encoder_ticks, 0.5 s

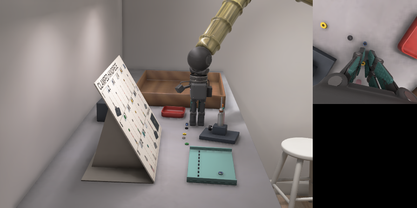R joints 135 56 14 113 -79 -50 51, 623 -461 18, 0 -1 -100, -24 -97 1, 12. Torso joints 645. Camera 1080 919 497, -21 -94 -28, -98 21 2
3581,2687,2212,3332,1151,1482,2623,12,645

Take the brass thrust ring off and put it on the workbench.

3581,2687,2211,3332,1150,1484,2623,23,645
